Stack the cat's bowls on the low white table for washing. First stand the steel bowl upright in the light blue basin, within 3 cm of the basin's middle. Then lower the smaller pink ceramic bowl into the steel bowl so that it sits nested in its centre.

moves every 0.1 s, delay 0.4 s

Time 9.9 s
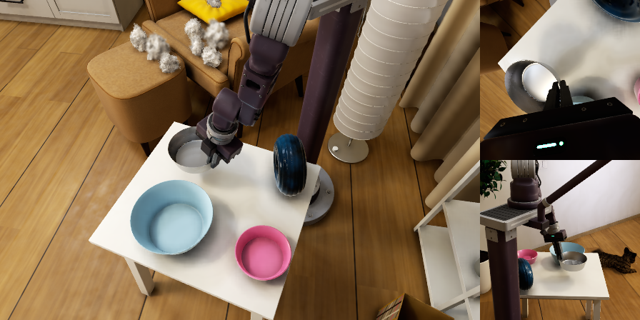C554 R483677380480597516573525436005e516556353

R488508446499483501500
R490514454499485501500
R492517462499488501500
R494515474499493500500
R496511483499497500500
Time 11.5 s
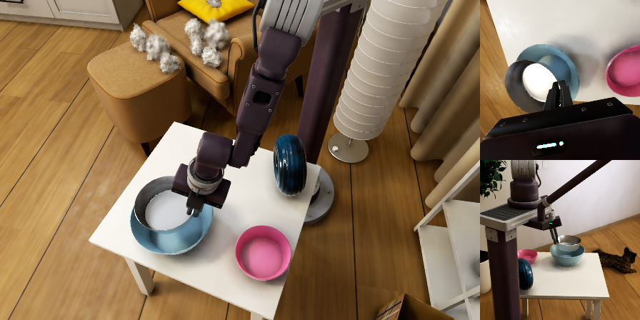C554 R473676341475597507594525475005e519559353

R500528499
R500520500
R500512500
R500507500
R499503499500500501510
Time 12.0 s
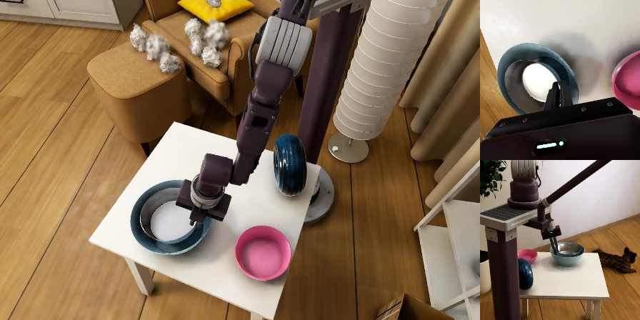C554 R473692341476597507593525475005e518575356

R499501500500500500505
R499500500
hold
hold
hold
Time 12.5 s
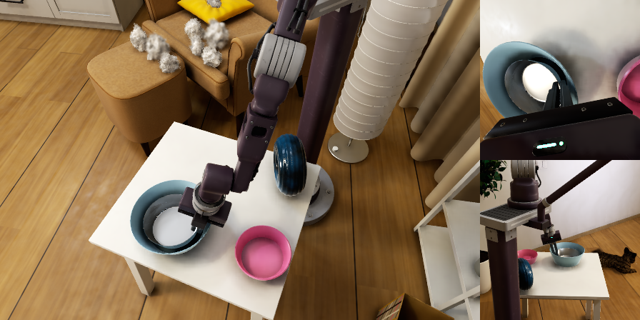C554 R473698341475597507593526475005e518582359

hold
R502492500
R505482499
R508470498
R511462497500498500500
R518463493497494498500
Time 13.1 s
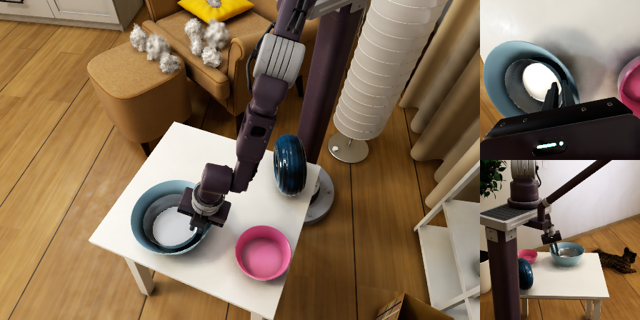C554 R473698341475597507594525475010e517582359

R524470490493490495540
R530483487491487493540
R534493486491486493540
R537499485491485493540
R538500484490485492540
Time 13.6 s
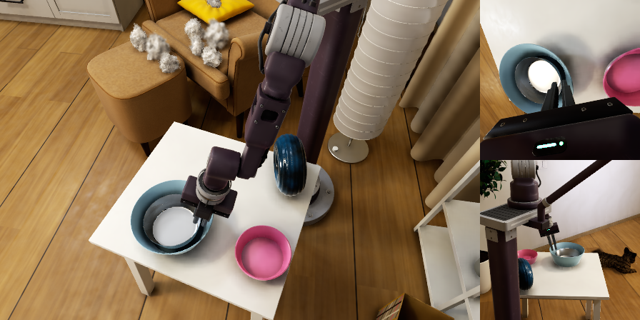C554 R478684339476597503594524478010e522566353

R537501484490485492540
R537502484490485492500
R537505485490485492500
R535509486490486493500
R530516488491488494500
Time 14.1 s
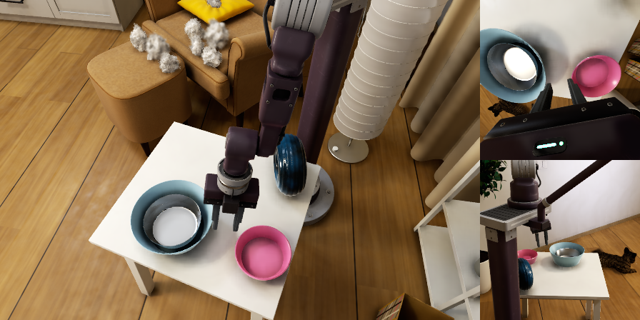C554 R494680332488598483599512499048e522555352

R523521491493490495500
R513520495
R505516498498498498500
R501509500
hold
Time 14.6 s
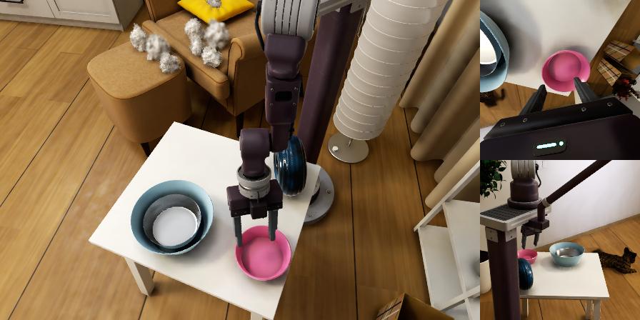C554 R512683325505594467598502522066e519559353

hold
R500508500
R500516500
R500522500
R499522500
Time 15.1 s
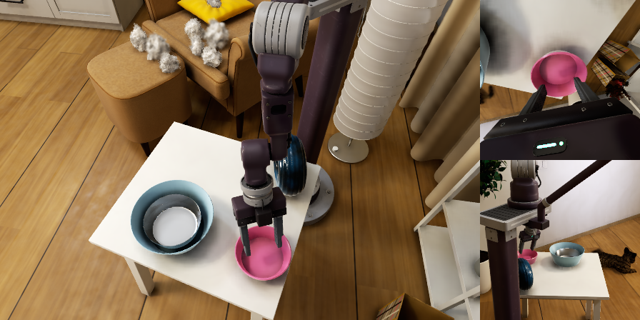C554 R515690324510593464596500527066e517566354

R499519501
R500514501500500500540
R500509500500500500540
R500504499500500500540
R500501500500500500540
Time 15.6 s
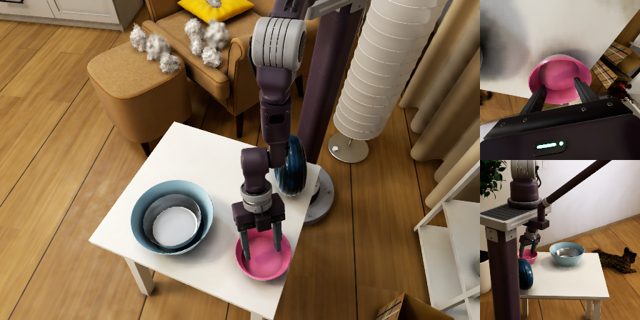C554 R515697324510593464596500527066e517574356

R500500500500500501527
hold
R500499500500500500500
hold
hold
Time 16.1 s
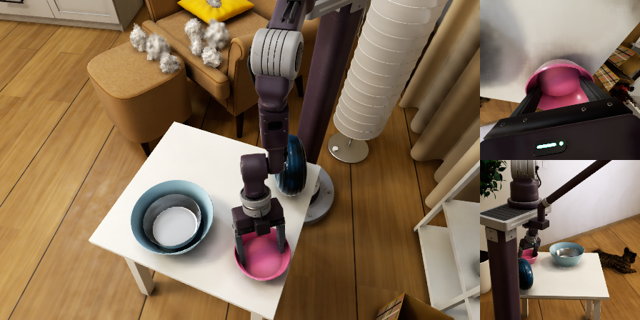C554 R515702324510593464596500527092e516578358

hold
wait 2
R498489501
R496477502
R491462503500501500500e495461491
R485453505500502500500
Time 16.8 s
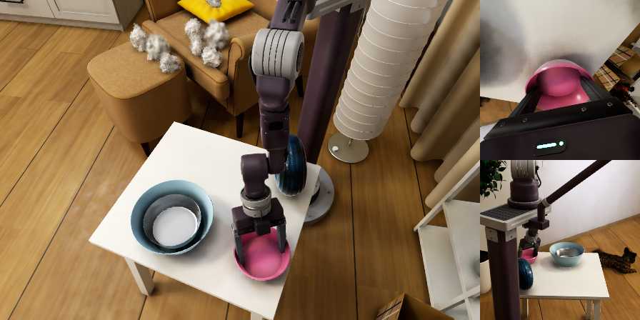C554 R515702324510593464596500527093e517578358

R475453509500503500500
R463459513500504500500
R452473517500505500500
R445484519500505500500
R442494521500505500500
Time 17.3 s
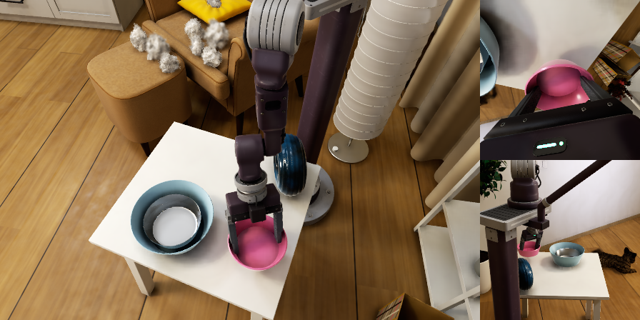C554 R511686325509593464597500525094e515564355

R441497521500505500500
R442499521500505500500
R443500521500505500500
R448503519500504500500
R455505517500504500500
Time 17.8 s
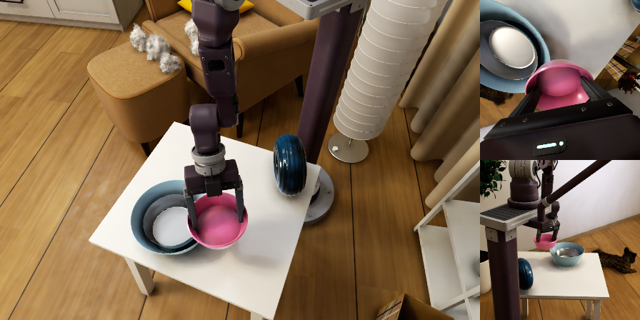C554 R486676334506593463599500517094e495552364

R468505512
R479503507
R489501503
hold
hold
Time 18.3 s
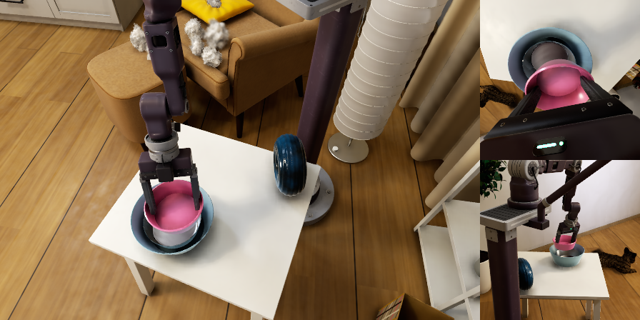C554 R461677344504593463600499510094e473556385

hold
hold
hold
hold
hold
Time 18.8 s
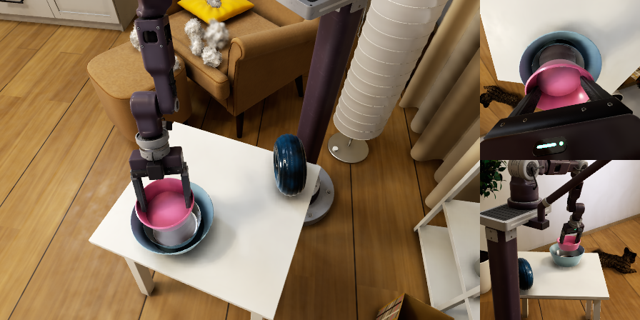C554 R457678345504593463600500510094e469558392

hold
R500509500
R501520500
R501531500
R501536500
R501533500
R501526500
R500519499
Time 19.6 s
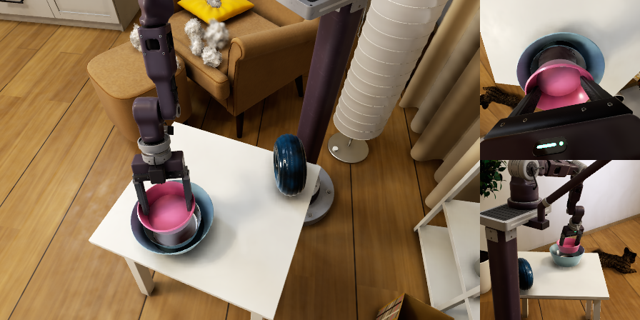C554 R457683345504593463600499510094e469562392

R499515500
R499509500
R499505500500500501490
R499502500500500501490
R500501500500500500490
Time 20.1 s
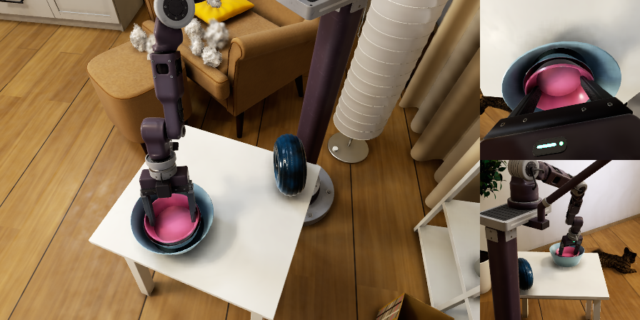C554 R458697345504593463600499510094e471580397

R500500500499500500490
R500500500500500500488
R500500500500500500500
hold
hold
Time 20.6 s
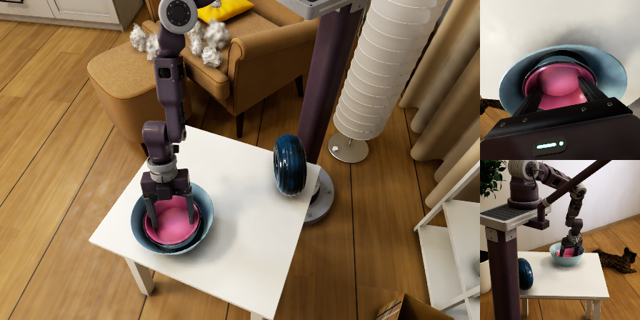C554 R457699345504593463600500510084e472583398

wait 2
R501490500
R501479500500500500538
R500463500
R501453501
R505447505
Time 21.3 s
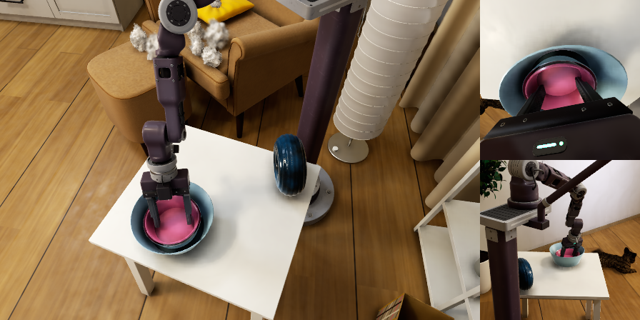C554 R457699345503593463600500510072e472583398

R511447511
R518453517
R522460521
R520470520
R515480515
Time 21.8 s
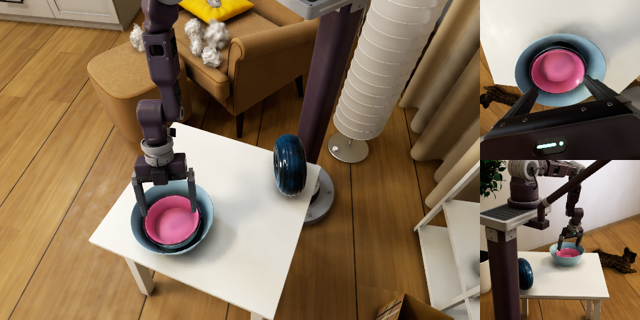C554 R458681346503593462600501509110e471560389

R509490508
hold
hold
hold
hold
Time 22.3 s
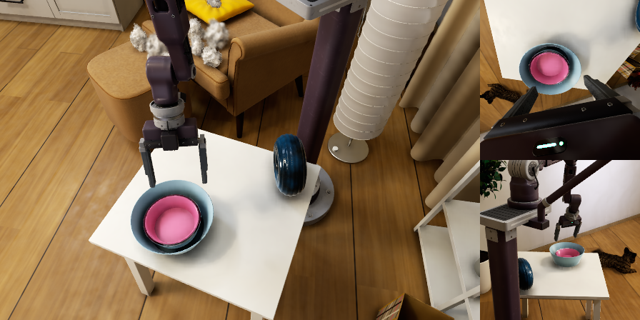C554 R466663354503593462600501509110e475539383

hold
hold
hold
hold
hold
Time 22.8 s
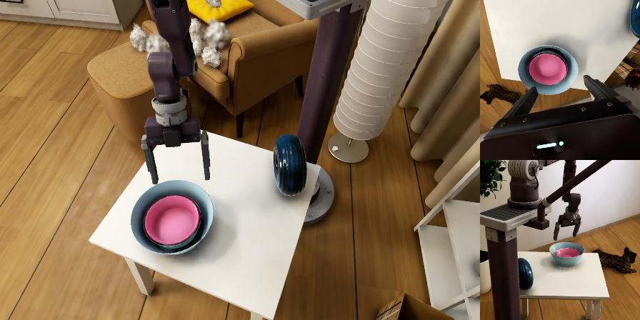C554 R467662355503593463600500510110e475538383

hold
hold
hold
hold
hold
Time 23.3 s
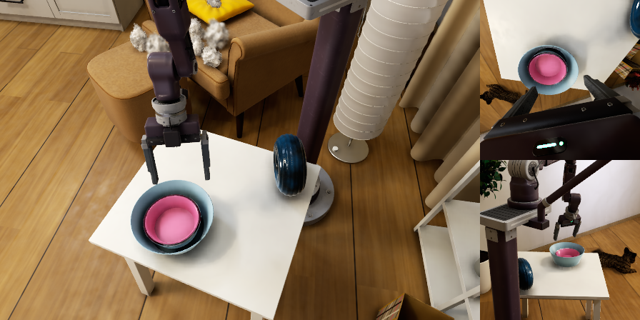C554 R467662355503593463600500510110e475538383

done
